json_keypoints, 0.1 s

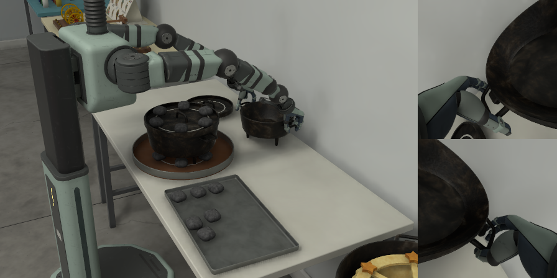R 714 -214 834, 2 0 -100, 100 6 2, 31, tips 12 20 103, 19 70 104, 4 55 103, -9 36 47. L 694 56 838, 0 0 -100, -100 -7 0, 77, tips 13 7 104, 20 -81 105, 5 -82 105, -9 -33 55. Base. Camera -483 -1459 1675, 49 74 -46, 84 -55 0
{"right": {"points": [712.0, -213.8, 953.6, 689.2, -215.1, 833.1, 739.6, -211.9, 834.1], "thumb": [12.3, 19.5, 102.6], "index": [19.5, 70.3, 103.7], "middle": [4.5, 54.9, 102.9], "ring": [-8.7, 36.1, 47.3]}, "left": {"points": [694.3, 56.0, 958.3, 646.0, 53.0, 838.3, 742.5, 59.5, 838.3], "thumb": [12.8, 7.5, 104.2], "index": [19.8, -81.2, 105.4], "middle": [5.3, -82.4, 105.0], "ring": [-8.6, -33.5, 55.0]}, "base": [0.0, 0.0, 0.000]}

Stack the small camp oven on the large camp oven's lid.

{"right": {"points": [713.1, -210.1, 953.7, 696.4, -211.3, 833.6, 731.9, -209.1, 833.9], "thumb": [19.3, 43.6, 95.6], "index": [17.3, 46.3, 100.7], "middle": [4.5, 54.2, 102.8], "ring": [-9.0, 35.4, 47.0]}, "left": {"points": [690.6, 55.3, 957.9, 646.9, 52.5, 838.0, 733.8, 58.8, 837.8], "thumb": [12.7, 7.9, 104.2], "index": [19.8, -71.2, 105.4], "middle": [5.3, -71.3, 105.0], "ring": [-8.7, -34.1, 55.0]}}
